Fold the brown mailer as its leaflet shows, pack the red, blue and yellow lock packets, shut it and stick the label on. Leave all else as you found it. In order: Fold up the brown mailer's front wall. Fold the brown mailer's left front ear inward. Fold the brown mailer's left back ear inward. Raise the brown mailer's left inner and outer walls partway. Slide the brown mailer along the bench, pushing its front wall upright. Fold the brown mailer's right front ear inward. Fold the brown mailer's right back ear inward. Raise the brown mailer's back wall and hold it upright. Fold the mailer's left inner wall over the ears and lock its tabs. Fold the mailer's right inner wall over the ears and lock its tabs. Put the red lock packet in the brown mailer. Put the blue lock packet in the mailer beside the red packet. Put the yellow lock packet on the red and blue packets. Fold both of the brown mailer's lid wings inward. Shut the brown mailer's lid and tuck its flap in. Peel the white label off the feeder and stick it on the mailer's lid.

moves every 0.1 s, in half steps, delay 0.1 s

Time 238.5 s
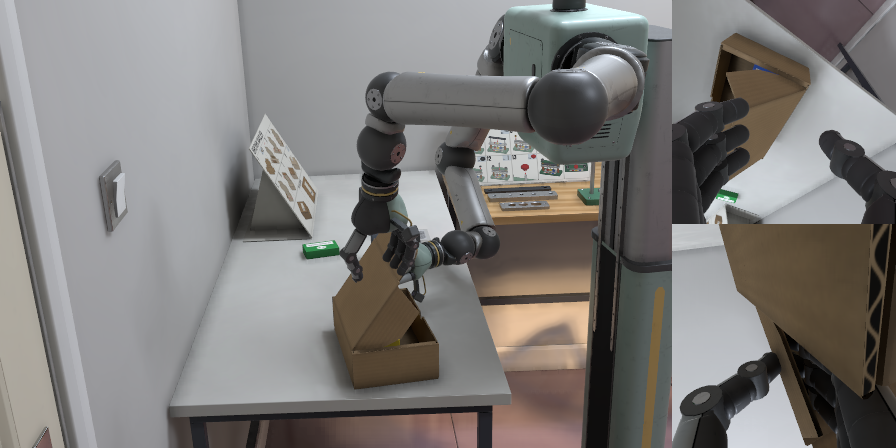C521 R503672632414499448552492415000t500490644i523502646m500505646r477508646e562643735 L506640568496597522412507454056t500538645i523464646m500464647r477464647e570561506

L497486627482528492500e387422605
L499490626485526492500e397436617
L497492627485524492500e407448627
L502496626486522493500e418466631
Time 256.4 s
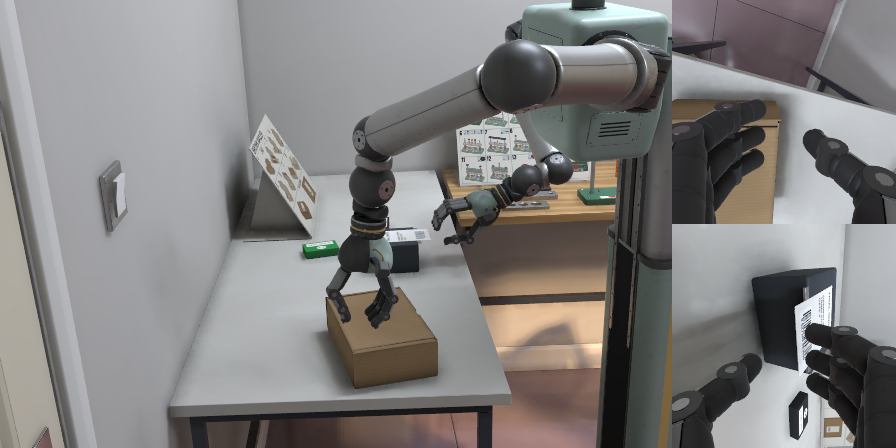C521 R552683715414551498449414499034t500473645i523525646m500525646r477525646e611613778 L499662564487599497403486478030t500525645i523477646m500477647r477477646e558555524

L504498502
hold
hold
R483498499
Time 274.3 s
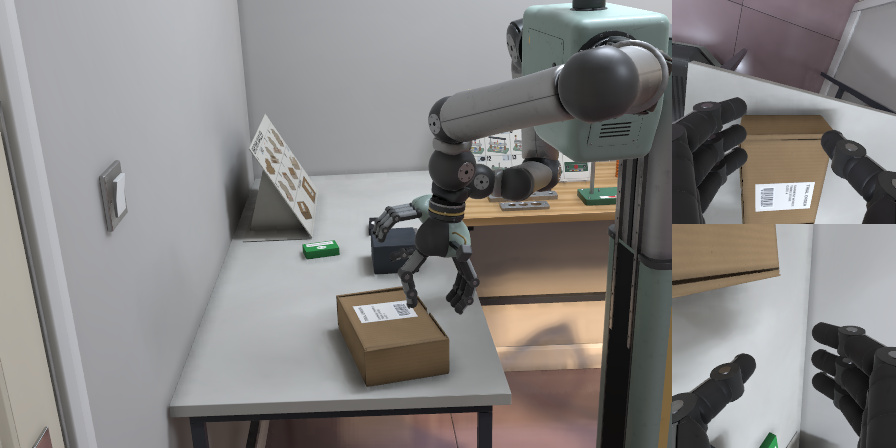C521 R516666653416550481451414489044t500468645i523531646m500530646r477530647e613652728 L531655561486599497403486479060t500539645i523463647m500462647r477462647e580555509

done
